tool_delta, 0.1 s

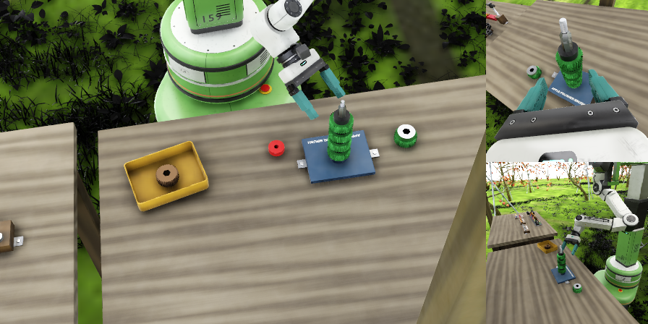R 109 1360 1075, 56 57 -60, -73 0 -68, 80. Base. Camera 1522, -5 83 56, 100 6 0

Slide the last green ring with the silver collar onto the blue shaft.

R478459500504500498500 B500500500
